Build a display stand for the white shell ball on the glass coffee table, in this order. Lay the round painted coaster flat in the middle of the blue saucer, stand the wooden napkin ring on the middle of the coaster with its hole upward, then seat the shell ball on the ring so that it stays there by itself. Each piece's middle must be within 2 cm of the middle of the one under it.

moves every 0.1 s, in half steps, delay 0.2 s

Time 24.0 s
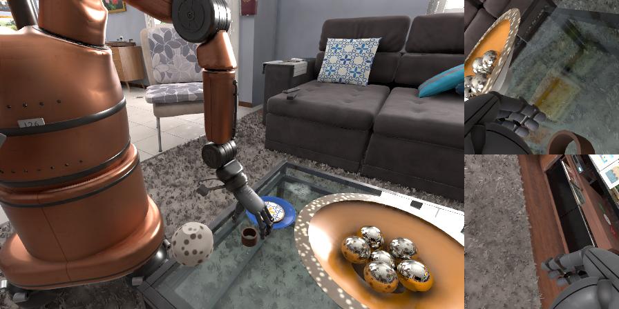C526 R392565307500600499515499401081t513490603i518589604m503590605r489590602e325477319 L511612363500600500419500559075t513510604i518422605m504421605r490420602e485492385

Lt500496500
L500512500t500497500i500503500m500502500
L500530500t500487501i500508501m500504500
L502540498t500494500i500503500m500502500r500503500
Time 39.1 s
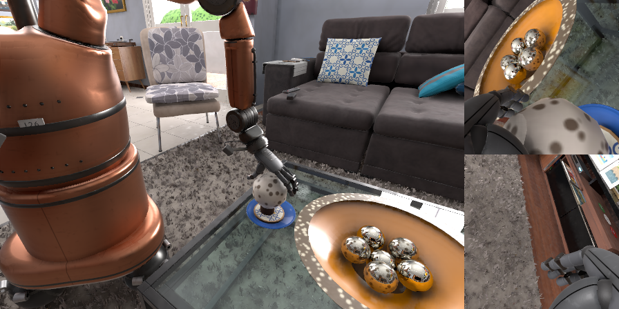C526 R392565307500600499515499401081t513490603i518589604m503590605r489590602e325477319 L526597389500600500419500559080t512531590i518390590m503391591r489390589e494479403

L500436500
L502424506
L504420526
L508428551
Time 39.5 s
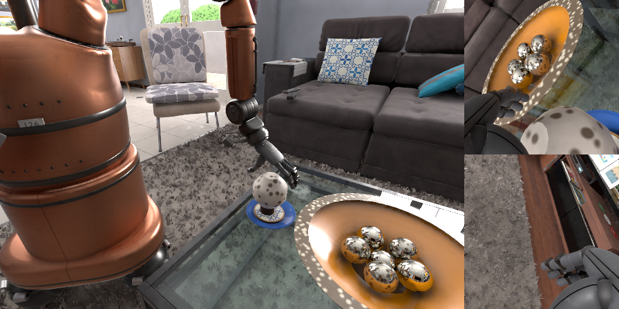C526 R392565307500600499515499401081t513490603i518589604m503590605r489590602e325477319 L526589388500600500419500559080t512531590i518390590m503391591r489390589e495470403

L512448577
L515466591
L517476597
L517478591
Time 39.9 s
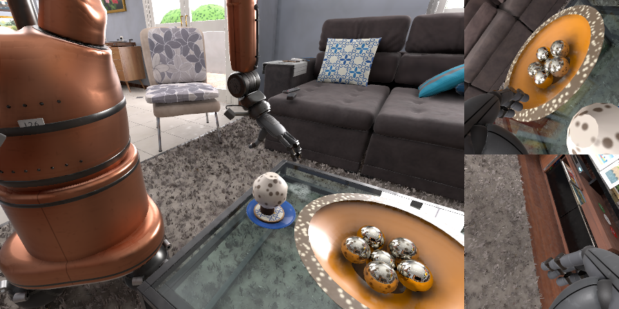C526 R392565307500600499515499401081t513490603i518589604m503590605r489590602e325477320 L528573399500600500419500559080t512531590i518390590m503391591r489390589e496455410

L514484577
L510488559
L506494532
hold
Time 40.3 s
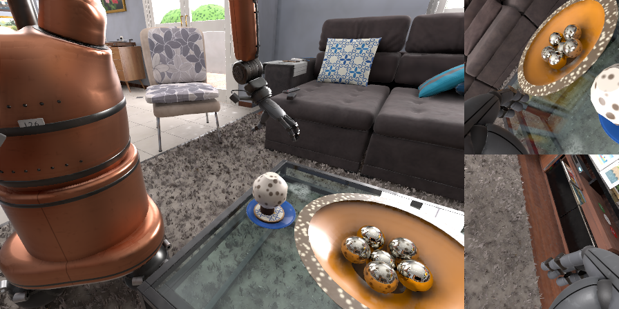C526 R392565307500600499515499401081t513490603i518589604m503590605r489590602e325477320 L531568418500600500419500559080t512531590i518390590m503391591r489390589e495452422

hold
hold
hold
hold
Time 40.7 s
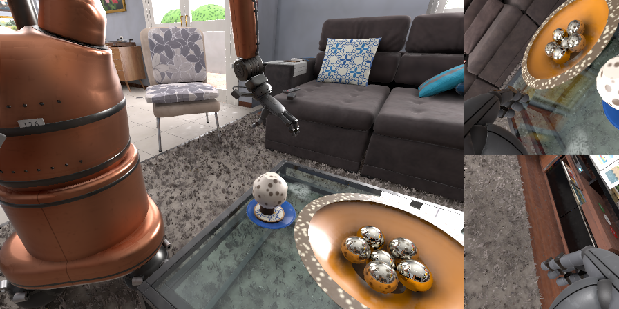C526 R392565307500600499515499401081t513490603i518589604m503590605r489590602e325477319 L532567422500600500419500559080t512531590i518390590m503391591r489390589e494451425

hold
hold
hold
hold
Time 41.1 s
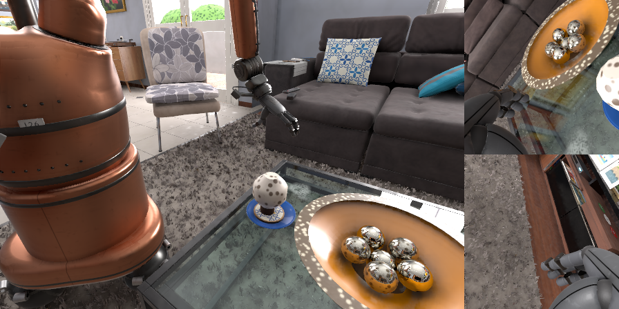C526 R392565307500600499515499401081t513490603i518589604m503590605r489590602e325477319 L532567422500600500419500559080t512531590i518390590m503391591r489390589e494451425

hold
hold
hold
hold
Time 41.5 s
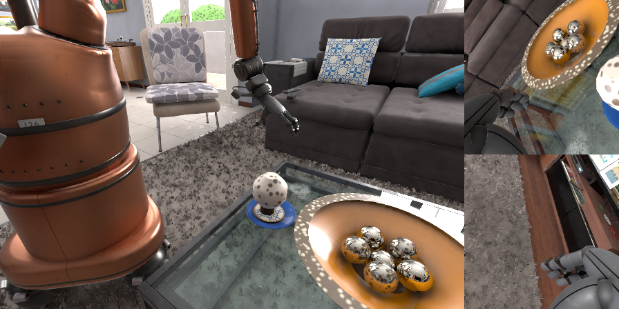C526 R392565307500600499515499401081t513490603i518589604m503590605r489590602e325477319 L532567422500600500419500559080t512531590i518390590m503391591r489390589e494451425

done
